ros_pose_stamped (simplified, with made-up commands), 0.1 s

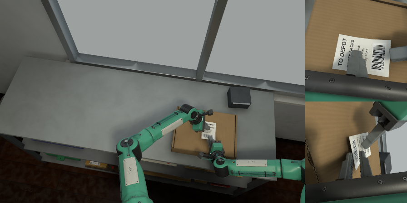R 580 -12 111, 81 20 -55, 56 0 83, 14. L 655 1 97, 0 -62 -79, -100 1 0, 0. Base. Camera 87 224 1457, 45 7 -89, 15 -99 0
right_pose: {position: {x: 0.5804, y: -0.0123, z: 0.1111}, orientation: {x: 0.590, y: 0.654, z: 0.393, w: 0.265}}
right_gripper: {position: 0.0141}
left_pose: {position: {x: 0.6554, y: 0.0014, z: 0.0967}, orientation: {x: 0.664, y: -0.673, z: 0.231, w: 0.231}}
left_gripper: {position: 0.0000}
base: {forward: 0.0000, left: 0.0000, turn_left: 0.000}

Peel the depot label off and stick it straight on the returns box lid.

right_pose: {position: {x: 0.5590, y: -0.0219, z: 0.1203}, orientation: {x: 0.589, y: 0.653, z: 0.395, w: 0.268}}
right_gripper: {position: 0.0171}
left_pose: {position: {x: 0.6553, y: 0.0011, z: 0.0970}, orientation: {x: 0.664, y: -0.673, z: 0.231, w: 0.230}}
left_gripper: {position: 0.0003}
base: {forward: 0.0000, left: -0.0001, turn_left: 0.000}
